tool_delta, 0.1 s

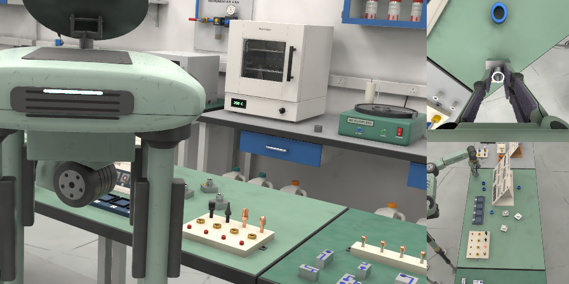R -557 507 1717, 0 100 0, 24 0 -97, 23. Base. Camera 584, 1 22 98, 100 -7 0

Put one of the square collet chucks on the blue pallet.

R534523490500500461491 B500500500
